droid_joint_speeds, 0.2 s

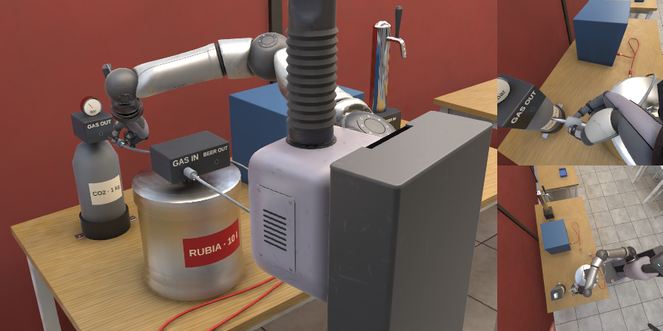R joints 116 18 62 77 84 77 1, 648 -68 298, 71 24 -66, -18 -85 -49, 4, tips 10 29 104, 13 52 105, 6 38 53, -9 36 47. Torso joints 762. Base. Camera -391 568 749, 64 -65 -41, -72 -69 -4

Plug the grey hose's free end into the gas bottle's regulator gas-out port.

[-0.03, -0.06, 0.01, -0.06, 0.01, 0.00, 0.03, 1.00, -0.005, 0.003, -0.001, 0.000, 0.000, 0.000, 0.000, 0.000, 0.000, 0.000, 0.000, 0.000, 0.000, 0.000, 0.000, 0.00]
